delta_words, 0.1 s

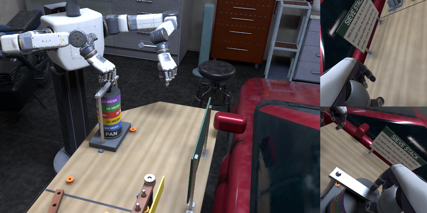R -209 634 1193, 1 100 0, 96 -1 -27, 12, tips 15 28 125, 15 64 126, 7 45 64, -10 42 56, -22 41 51. L 38 710 1369, 0 100 1, -41 0 91, 23, tips 15 -21 124, 15 -73 125, 7 -43 74, -10 -40 66, -21 -39 60. Base. Camera 917, 1 53 85, 100 -3 0

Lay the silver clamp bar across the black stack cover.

R up 2 open 18t500484500i500517499m500500503r500500503l500499504 L right 0 close 1t500501500i500500500m500500500r500500499l500500500
